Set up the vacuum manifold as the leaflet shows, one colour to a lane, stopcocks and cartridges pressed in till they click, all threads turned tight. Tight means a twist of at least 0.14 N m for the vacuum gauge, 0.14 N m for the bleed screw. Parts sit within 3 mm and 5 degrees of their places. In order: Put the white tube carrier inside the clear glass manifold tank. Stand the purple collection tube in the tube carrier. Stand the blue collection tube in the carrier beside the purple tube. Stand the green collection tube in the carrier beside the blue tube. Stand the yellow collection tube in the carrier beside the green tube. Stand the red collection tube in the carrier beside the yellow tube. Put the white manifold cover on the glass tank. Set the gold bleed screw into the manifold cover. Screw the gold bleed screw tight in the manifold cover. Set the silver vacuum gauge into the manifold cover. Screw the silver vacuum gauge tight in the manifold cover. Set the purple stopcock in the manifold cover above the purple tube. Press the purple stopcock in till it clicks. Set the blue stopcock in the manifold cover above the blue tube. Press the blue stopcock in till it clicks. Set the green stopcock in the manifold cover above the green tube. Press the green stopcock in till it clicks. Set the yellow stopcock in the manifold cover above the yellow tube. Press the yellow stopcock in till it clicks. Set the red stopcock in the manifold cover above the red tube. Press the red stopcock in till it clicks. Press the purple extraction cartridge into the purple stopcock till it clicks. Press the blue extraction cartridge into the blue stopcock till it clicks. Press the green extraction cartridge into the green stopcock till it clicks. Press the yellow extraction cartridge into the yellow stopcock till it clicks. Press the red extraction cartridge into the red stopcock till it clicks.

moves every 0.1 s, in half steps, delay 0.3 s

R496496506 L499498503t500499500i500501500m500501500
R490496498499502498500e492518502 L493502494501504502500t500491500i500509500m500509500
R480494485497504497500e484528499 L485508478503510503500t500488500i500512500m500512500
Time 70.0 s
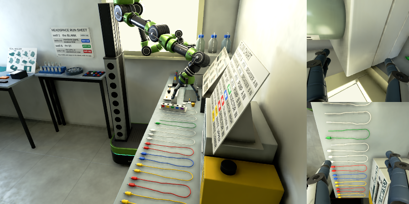C527 R544627509500600500599500488126t500425646i512574647m488574647e506545569 L592618730583554490446584507126t500575645i512426647m488426647e477612745

R457492460493510494500e471538489 L475514450506522504500t500489500i500511500m500511500
R438490436491514491500 L464516417509538505500t500489500i500511500m500511500
R413488417488520488500 L453512389511554506500t500489500i500511500m500511500
R400484403485522487500 L445504356514572507500t500489500i500512500m500511500
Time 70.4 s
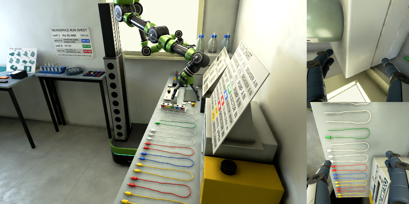C527 R542627506501600499599499486126t500425646i512574647m488574647e504548569 L590619727582555487446583510110t500564646i512437647m488437647e477612744

R386486392483524486500 L435498330524586504500t500489500i500514501m500511500
R375492382483526486500 L433496317531592501500t500489500i500515501m500499500
R371494383483526488500 L440502327539590499500t500489500i500498502m500497500
R374490393483526488500 L451516351542586500500t500489500i500497501
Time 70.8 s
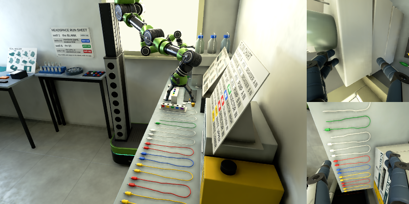C527 R529623494507599490596491475126t500425646i512574647m488574647e495553564 L583620714575558467449582527086t500552646i512450645m488448647e475612743

R381480414482524491500 L459524387545580497500t500489500i500497500
R385472436482522491500 L455530422544576495500t500488500
R397470459484518494500 L449538447545574492500t500488500
R417476472487512495500 L443546458548572495500t500487499m500501500
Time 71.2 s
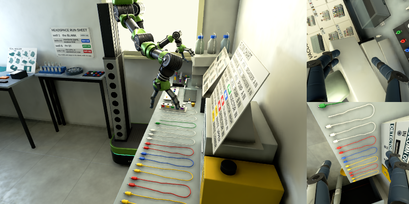C527 R508623473512597481591481462126t500425646i512574647m488574647e482557558 L574621685555566449472572563076t500539646i512449647m488443646e479611737

R439488478492508497500 L437552463550570499500t500494498i500506500m500506500
R459494482495506498500 L434556467552568503500t500481493i500521499m500521500
R474498488 L435556475553566504500t500497500i500508500m500508500
R487496495 L433552485554566506500i500511500m500511500
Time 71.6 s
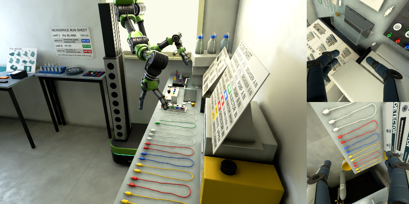C527 R496619468514595473587475457126t500425646i512574647m488574647e475560557 L567627678539576449499556583063t500526646i512449647m488444647e479611735

L431546494554564508500i500512501m500512500
L430540501556564512500i500512500m500512500
L432532505554560512500i500512500m500512500
L438524504550554512500i500506500m500512500
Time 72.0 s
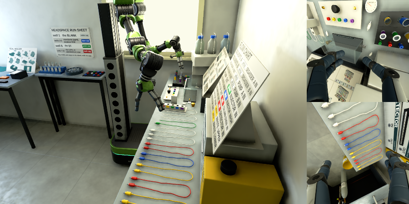C527 R491619465513595471586474456126t500425646i512574647m488574647e472560556 L555638674518592465534528590042t500521645i512464647m488460647e478611732

L449518504542544509500i500505500m500512500
L462510504532534507500i500505500m500505500
L474506505522522505500t500499500i500502500m500503500
L483502506513514505500t500483494i500513496m500512496
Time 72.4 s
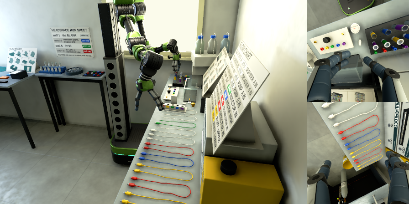C527 R491619465513595471586474456126t500425646i512574647m488574647e472560556 L545642674504599489560506580030t500522645i512475647m488474647e477610728

L489502505508508503500t500498499i500502499m500503499
Lt500503501i500500501m500501500
Li500495502
Li500497501
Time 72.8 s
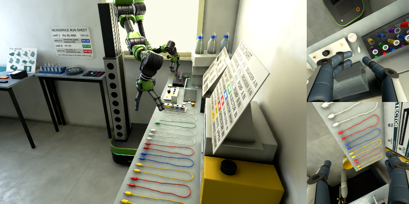C527 R491619465513595471586474456126t500425646i512574647m488574647e472561557 L542643675500600499568500574012t500513642i512484645m488483645e476610727

hold
L497498503
hold
hold
hold
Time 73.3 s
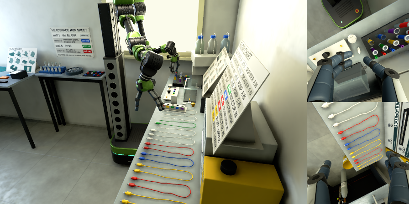C527 R491619465513595471586474456126t500425646i512574647m488574647e472560556 L541644675500600500568500573025t500522645i512479647m488480646e476610727

hold
R496496506
L497498503
R495496509
hold
R496496506
hold
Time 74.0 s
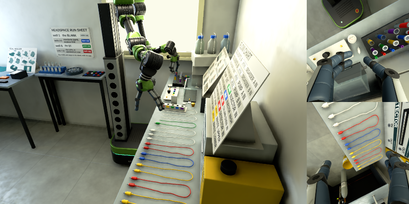C527 R491618466513595471586474456126t500425646i512574647m488574647e472561557 L541643675500600500568500573025t500522645i512479647m488480646e476610727

hold
hold
R497490503e501490497 L497492503e501492497
R497476503e501474497 L497478503e501478497
R497456503e501458497 L497458503e501462497
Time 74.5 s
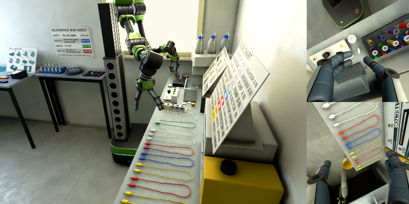C527 R491618466513595471586474456126t500425646i512574647m488574647e472562557 L541643675500600500568500573025t500522645i512479647m488480646e476610728

R498442505e501446497 L499442503e503450497
R498436505e501440497 L499436503e505444496
R498440505e501440497 L499442503e503442497
R497456503e501444497 L499458503e502448499
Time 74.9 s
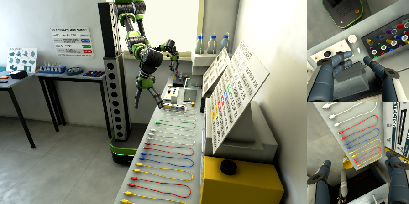C527 R491614466513595471586474456126t500425646i512574647m488574647e472559557 L541640676500600500568500573025t500522645i512479647m488480646e476608728

hold
hold
hold
hold
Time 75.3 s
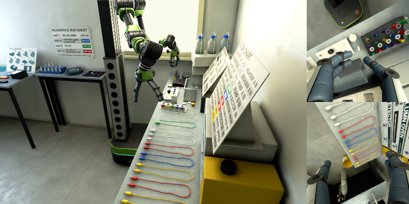C527 R491606466513595471586474456126t500425646i512574647m488574647e472551557 L541631676500600500568500573025t500522645i512479647m488480646e476599727

hold
B500497500
R498496505 B501493500
L496498502 B501486500
B502480500
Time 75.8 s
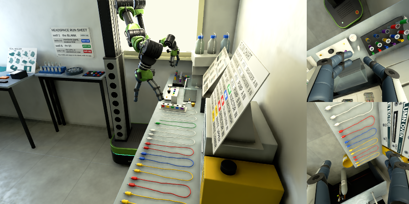C527 R491605466513595471586474456126t500425646i512574647m488574647e472549557 L541631675500600500568500573025t500522645i512479647m488480646e476597727

B502474500
B502469500
B502464500
B503459500
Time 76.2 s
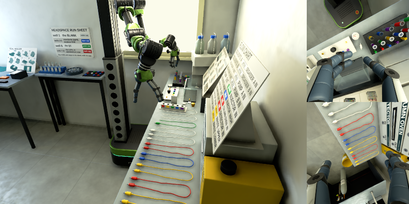C527 R491605460513595471586474456126t500425646i512574647m488574647e472548552 L541631670500600500568500573025t500522645i512479647m488480646e476597723

B504455501
B504451501
B504448500
B504445500
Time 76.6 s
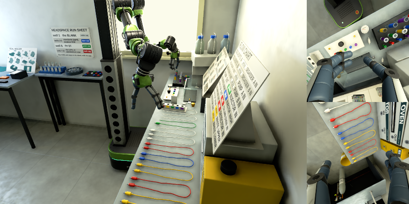C527 R490605442513595471586474456126t500425646i512574647m488574647e471549533 L540630652500600500568500573025t500522645i512479647m488480646e475597703

B504443500
B505442501
B505441500
B505440500
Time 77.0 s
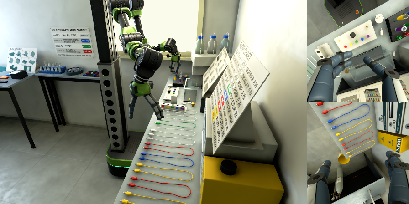C527 R489605420513595471586474456126t500425646i512574647m488574647e470549510 L539631629500600500568500573025t500522645i512479647m488480646e474597681

B504440500
B504441501
B504443501
B504446500
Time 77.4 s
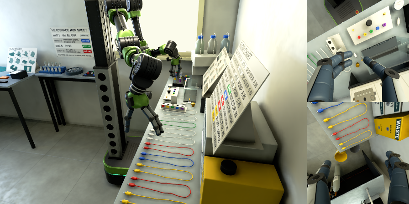C527 R488605395513595471586474456126t500425646i512574647m488574647e469549486 L538631605500600500568500573025t500522645i512479647m488480646e473597657

B504449500
B504452500
B504455500
B503459500
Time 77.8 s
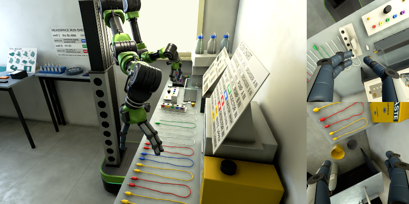C527 R487606372514595471586474456126t500425646i512574647m488574647e468549463 L537630582500600500568500573025t500522645i512479647m488480646e471597634

B503464500
B502470500
B502475500
B501481501
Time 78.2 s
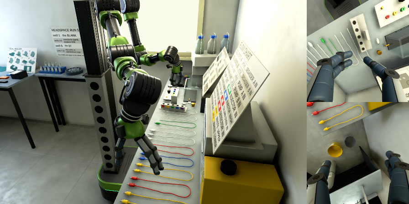C527 R487606355514595471586475456126t500425646i512574647m488574647e468549446 L536631565500600500568500573025t500522645i512479647m488480646e471597617

B501487501
B501493500
hold
hold
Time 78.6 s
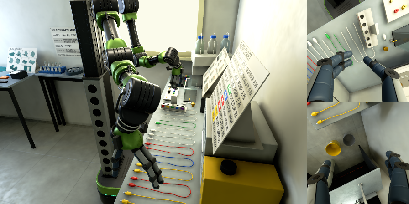C527 R487606347514595471586474456126t500425646i512574647m488574647e467550439 L536630557500600500568500573025t500522645i512479647m488480646e470597610

hold
hold
hold
hold
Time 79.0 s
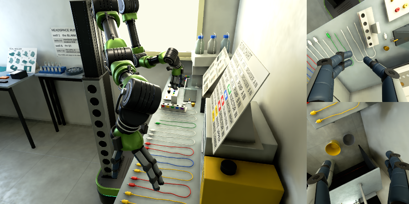C527 R487605346514595471586474456126t500425646i512574647m488574647e467549437 L536631556500600500568500573025t500522645i512479647m488480646e470597608

hold
hold
hold
hold
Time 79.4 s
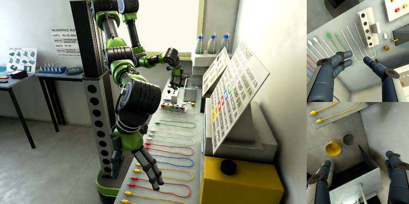C527 R487606346514595471586474456126t500425646i512574647m488574647e467549437 L536630556500600500568500573025t500522645i512479647m488480646e470597608

hold
hold
hold
L498500519499494498500
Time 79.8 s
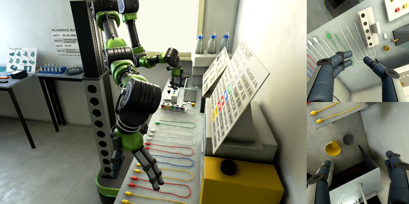C527 R487605346514595471586474456126t500425646i512574647m488574647e467549437 L536630556500600500568500573025t500522645i512479647m488480646e470597608

L497504541496488495500
L495512579493476494500
L493522609490466493500
L492548625493454494500
L488572622497448499500
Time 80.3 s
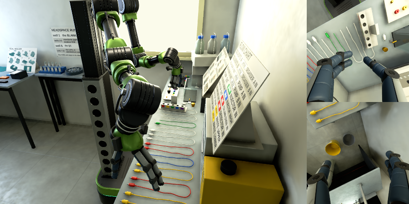C527 R487606346514595471586474456126t500425646i512574647m488574647e467549437 L536631560502600498564500577025t500522645i512479647m488480646e468598611

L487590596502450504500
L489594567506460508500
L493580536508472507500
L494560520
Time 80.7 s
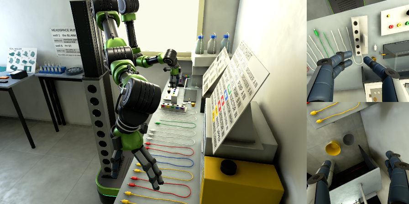C527 R487605346514595471586474456126t500425646i512574647m488574647e467549437 L534641579504600496542502591025t500522645i512479647m488480646e461600621

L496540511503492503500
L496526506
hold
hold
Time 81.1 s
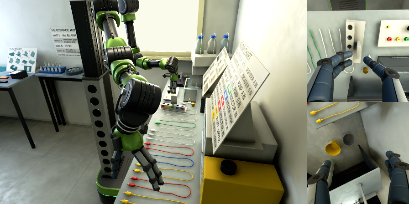C527 R487606346514595471586474456126t500425646i512574647m488574647e467549437 L533652584500600500531500595025t500522645i512479647m488480646e460600622

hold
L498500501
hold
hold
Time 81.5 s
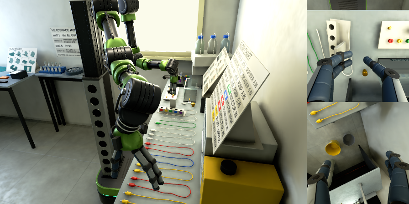C527 R487605346514595471586474456126t500425646i512574647m488574647e467549437 L533654584500600500530500595025t500522645i512479647m488480646e461600622

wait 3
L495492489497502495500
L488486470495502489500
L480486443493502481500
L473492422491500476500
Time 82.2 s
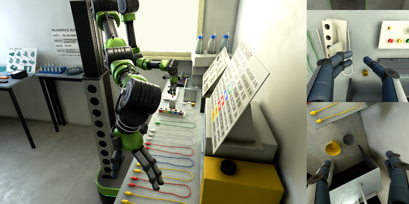C527 R487605346514595471586474456126t500425646i512574647m488574647e467549437 L533654584500600500530500595025t500522645i512479647m488480646e460600622

L473502422491498476500
L477506436493498479500
L484508455495500485500
L488508470497500488500
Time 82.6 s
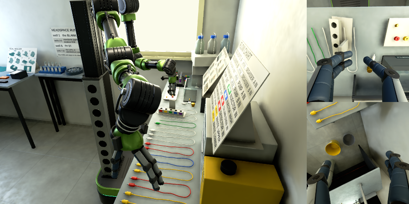C527 R487605346514595471586474456126t500425646i512574647m488574647e467549437 L531652574510599497531500595025t500522645i512479647m488480646e459600622

L492506484
hold
hold
hold
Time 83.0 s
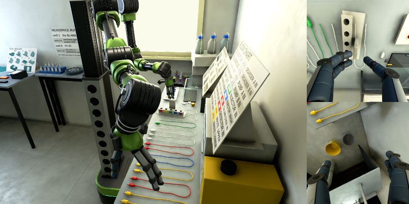C527 R487605346514595471586474456126t500425646i512574647m488574647e467549437 L528654566519598495530499595025t500522645i512479647m488480646e459600621

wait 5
L499512503
L499528503
L498540501
L498542501
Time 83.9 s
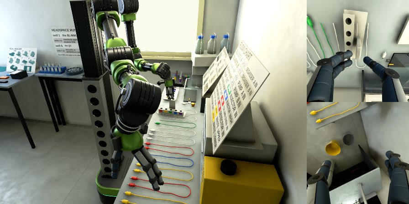C527 R487605346514595471586474456126t500425646i512574647m488574647e467549437 L528654566520598494530500595025t500522645i512479647m488480646e459600621

L496530502
hold
hold
hold
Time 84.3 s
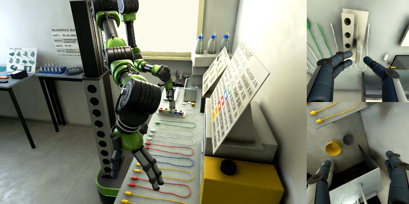C527 R487605346514595471586474456126t500425646i512574647m488574647e467549437 L528660566520598494530500595025t500522645i512479647m488480646e459600621

L499500503
hold
Lt500495500i500505500m500504500
hold
Lt500495500i500505500m500504500
Lt500495500i500505500m500504500
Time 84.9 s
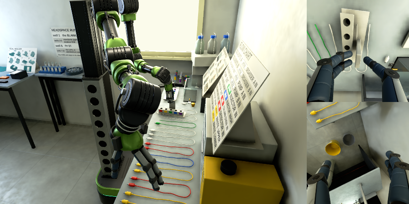C527 R487605346514595471586474456126t500425646i512574647m488574647e467549437 L528661566520598494530500595025t500522645i512479647m488480646e459600621

Lt500495500i500505500m500504500
Lt500495500i500505500m500504500
Lt500495500i500505500m500504500
Lt500501500i500501500m500504500
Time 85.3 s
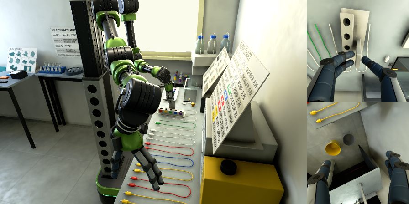C527 R487605346514595471586474456126t500425646i512574647m488574647e467549437 L528661566520598494530500595014t500516645i512485647m488484646e459600621

Lt500498499i500502499m500501500
Lt500484492i500513494m500511495
Lt500469482i500523488m500522489
Lt500462473i500531482m500529483
Lt500464475i500530483
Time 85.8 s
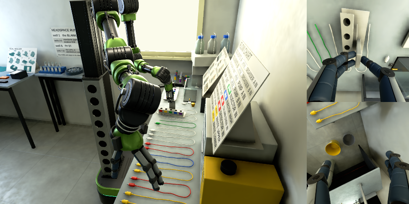C527 R487605346514595471586474456126t500425646i512574647m488574647e467549437 L528661566520598494530500595008t500513645i512488647m488488647e459600621

hold
hold
L499480503497498499500m500529484
L499460507497494497500
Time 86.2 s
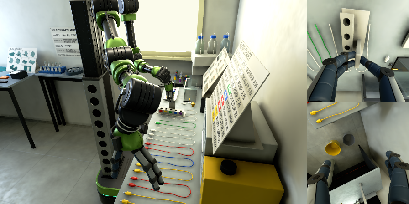C527 R487605346514595471586474456126t500425646i512574647m488574647e467549437 L528661566520598494530500595005t500511644i512489646m488488646e459600621

L504428522485482491500
L508404541474470486500t500467477i500531482m500530482
L509388558459458479500
L508386569453450475500
